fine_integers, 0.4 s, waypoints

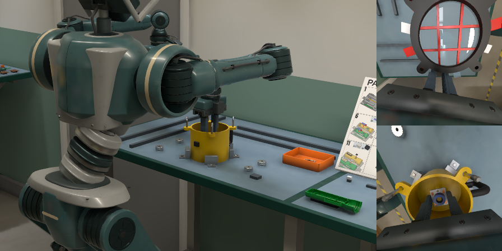R 426 -46 74, 0 0 -100, 100 -4 0, 35. L 510 241 199, 0 1 -100, -96 29 0, 15. Base. Camera -1089 -1207 659, 74 61 -28, 64 -77 1
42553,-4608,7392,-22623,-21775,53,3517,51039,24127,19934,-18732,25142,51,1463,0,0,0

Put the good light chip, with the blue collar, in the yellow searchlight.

42543,-5076,7190,-22650,-21823,-52,3216,51044,24085,19960,-18753,25170,14,21,8,-17,0
